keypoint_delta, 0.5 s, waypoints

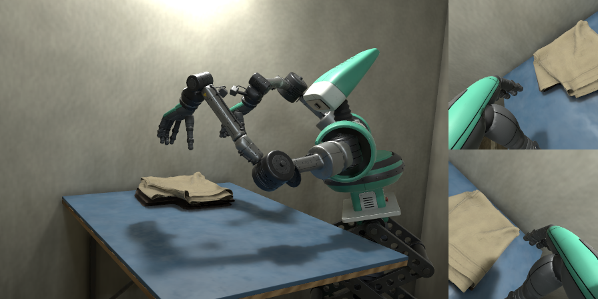R 43 226 1749, 0 100 1, -65 -1 76, 96, tips 15 -12 123, 21 106 124, 4 106 125, -13 107 121, -28 104 102. L -126 225 1511, -3 100 -1, 62 0 -79, 96, tips 15 12 123, 21 -106 124, 4 -106 126, -13 -107 122, -28 -104 102. Base. Camera 1270, 1 15 99, 100 -5 0

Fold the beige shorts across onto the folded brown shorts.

R520491473497499501504502494t500500500i500500500m500500500r500500500l500499500 L518495448503498499503501499t500500501i500500500m500500500r500500500l501500500 B500500500
